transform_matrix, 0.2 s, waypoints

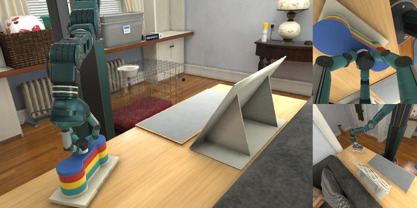R 446 -376 128, -15 23 -96, -52 81 28, 33, tips 0 -25 153, 22 13 153, -21 12 152. Base. Camera 1026 -680 490, -63 67 -38, 74 67 -5
matrix: -0.842 -0.519 -0.150 0.446 -0.540 0.809 0.232 -0.376 0.001 0.276 -0.961 0.128; gripper: 0.033; thumb: 0.000 -0.025 0.153; index: 0.022 0.013 0.153; middle: -0.021 0.012 0.152
base: 0.000 0.000 0.000

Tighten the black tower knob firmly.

matrix: -0.947 -0.308 -0.090 0.445 -0.321 0.910 0.262 -0.377 0.001 0.277 -0.961 0.128; gripper: 0.017; thumb: 0.000 -0.013 0.147; index: 0.006 0.003 0.144; middle: -0.005 0.003 0.144
